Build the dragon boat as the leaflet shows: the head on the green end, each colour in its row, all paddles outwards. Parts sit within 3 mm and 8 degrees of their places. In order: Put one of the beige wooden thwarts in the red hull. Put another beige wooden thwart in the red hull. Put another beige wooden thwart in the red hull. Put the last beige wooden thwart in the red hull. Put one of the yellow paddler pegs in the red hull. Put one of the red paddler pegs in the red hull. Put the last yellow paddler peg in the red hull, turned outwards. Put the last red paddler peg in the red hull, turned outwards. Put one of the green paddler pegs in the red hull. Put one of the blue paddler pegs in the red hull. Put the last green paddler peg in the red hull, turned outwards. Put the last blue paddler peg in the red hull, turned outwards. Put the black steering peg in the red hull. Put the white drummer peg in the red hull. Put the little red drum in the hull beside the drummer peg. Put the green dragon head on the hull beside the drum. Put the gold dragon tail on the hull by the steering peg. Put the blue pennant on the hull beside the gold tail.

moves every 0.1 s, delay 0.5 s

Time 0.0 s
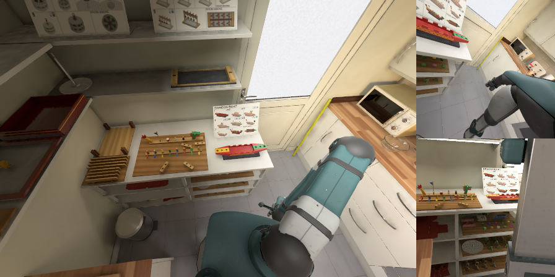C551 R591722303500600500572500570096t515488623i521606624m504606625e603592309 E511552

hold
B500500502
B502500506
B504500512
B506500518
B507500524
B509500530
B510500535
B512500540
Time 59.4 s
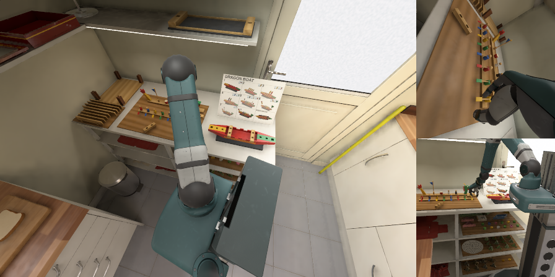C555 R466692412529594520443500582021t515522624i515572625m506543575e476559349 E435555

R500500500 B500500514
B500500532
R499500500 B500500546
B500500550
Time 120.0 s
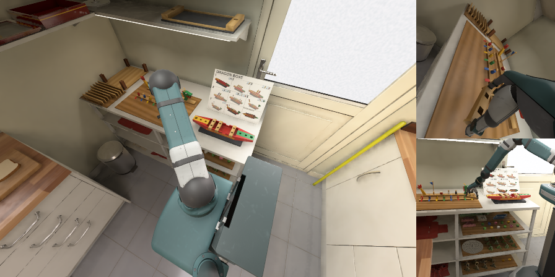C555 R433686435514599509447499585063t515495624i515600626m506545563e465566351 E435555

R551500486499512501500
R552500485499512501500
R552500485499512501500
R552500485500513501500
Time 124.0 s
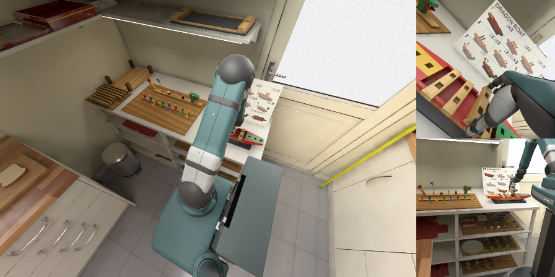C555 R540687402502600499541500591063t515495624i515600626m506545563e514555340 E435555

hold
hold
hold
hold
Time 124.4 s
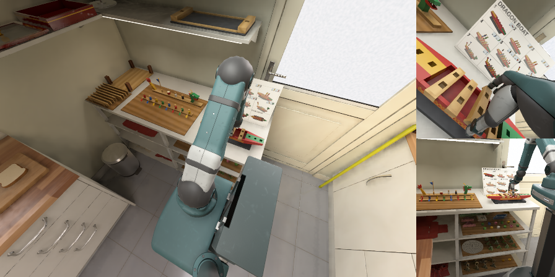C555 R540689403502600500541500591063t515495624i515600626m506545563e515556341 E435555

R503500499
R506500497500500499500
R507500496500500499500
R505499497
R503499499
R502500500500500500500
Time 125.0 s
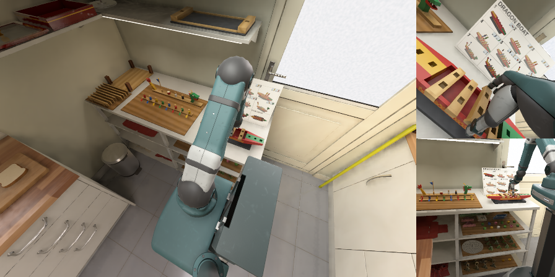C555 R540689402502600499541500591063t515495624i515600626m506545563e515556341 E435555

R501500500
hold
hold
R499500499501500499500
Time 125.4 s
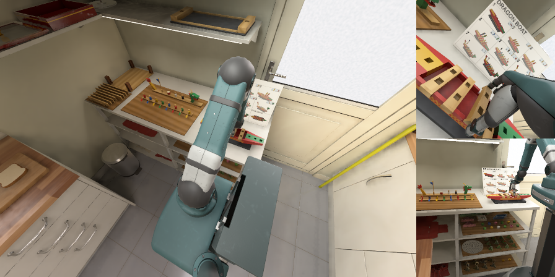C555 R542689401503600499541500591063t515495624i515600626m506545563e516556341 E435555

R499500499503500499500
R498500499504500498500
R498500498504500498500
R498502498t500516502i501482503
R499504500501500499500
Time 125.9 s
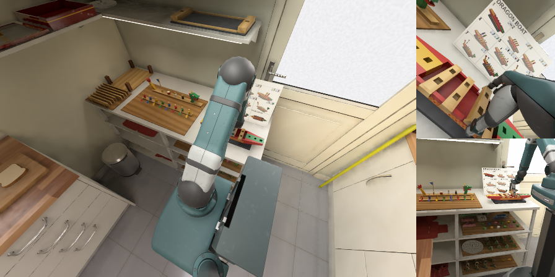C555 R542689401503600500541499591063t515495624i515600626m506545563e516556341 E435555

R500505501
R501503502
R501500502500500500500
R501500502498500501500
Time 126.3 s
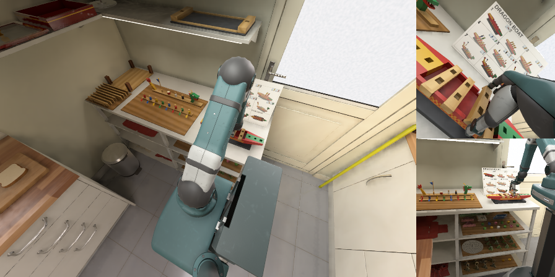C555 R542689401506600505541493591063t515494624i516600626m506545563e516557341 E435555

R500500501496500502500
R500501501496500502500
R501501501497500502500
R501501500498500501500
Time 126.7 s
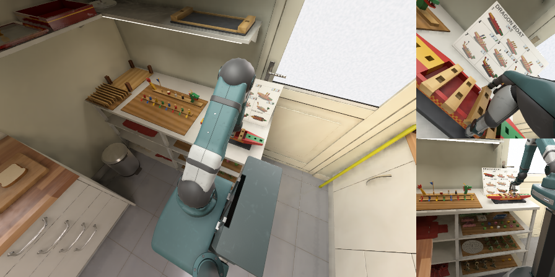C555 R542690401506600505541493591063t515494624i516599626m506545563e516558342 E435555

R500501499
R501501499
R502500499
R503500499500501500500
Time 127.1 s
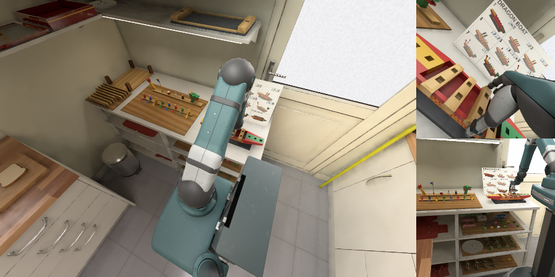C555 R542691402503600500541499591063t515494624i516598626m506545563e516558342 E435555

R502501499
hold
R500502500
R500503500
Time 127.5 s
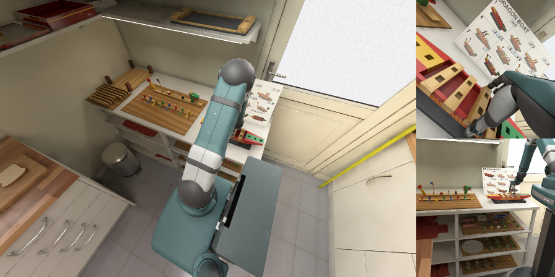C555 R542691401503600499541500591063t515494624i516599626m506545563e517558342 E435555

R500503500
R498503500
R497503501500499500500
R498503501
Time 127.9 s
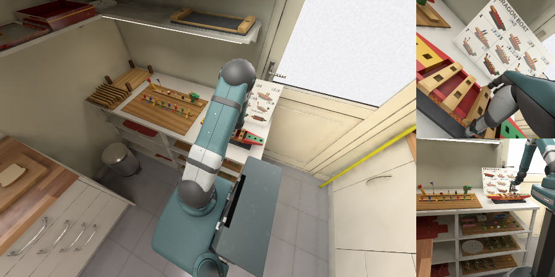C555 R543692401503600499541500591063t516494624i517598626m506545563e517558342 E435555

R498502501t500518503i499483503
R499503501
R499503500
R500503500
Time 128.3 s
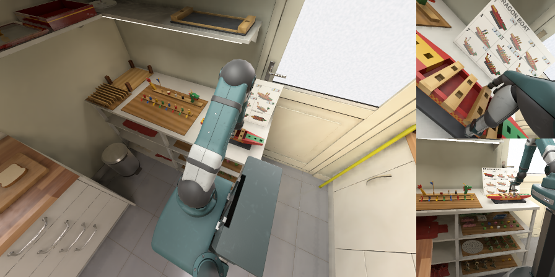C555 R542693401503600499541500591063t516494624i516598626m506545563e517559343 E435555

R500503500
hold
R500502499
hold
